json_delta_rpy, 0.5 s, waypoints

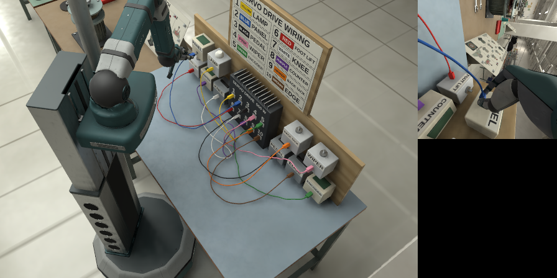R 163 608 995, 63 52 -58, -66 75 -4, 5, tips 16 32 124, 16 59 125, 7 45 64. Base. Camera 475 -710 2158, -10 59 -80, 99 17 0

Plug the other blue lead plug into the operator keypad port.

{"arm": {"position": {"x": 6.3, "y": 6.4, "z": 0.5}, "rotation": {"roll": -0.3, "pitch": 0.1, "yaw": -0.3}, "grip": 0.00, "thumb": {"thumb_x": 0.8, "thumb_y": 10.0, "thumb_z": -3.0}, "index": {"index_x": 1.1, "index_y": -9.3, "index_z": -3.2}, "middle": {"middle_x": 0.0, "middle_y": 0.0, "middle_z": -1.0}}, "base": {"forward": 0.1, "left": 0.0, "turn_left": 0.0}}
